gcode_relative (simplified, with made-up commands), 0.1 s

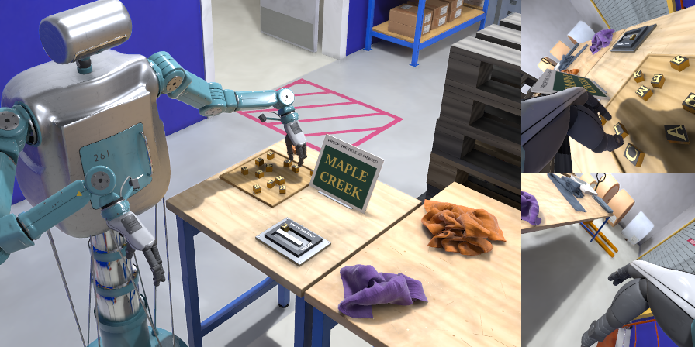R 449 -165 279, 0 0 -100, 100 0 0, 96, tips 15 -12 123, 21 106 124, 4 106 125. L 143 693 51, -1 0 -100, -98 19 1, 20, tips 15 -22 125, 15 -72 126, 6 -43 74. Base. Camera 1453 -781 1274, -60 59 -54, 71 71 -1

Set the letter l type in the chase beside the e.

T2 G91 G1 X0.4 Y0.2 Z-5.3 A0.0 B0.0 C0.0 S17.0
T2 M100 (thumb) -0.1 -4.1 0.0
T2 M100 (index) 0.1 3.7 0.0
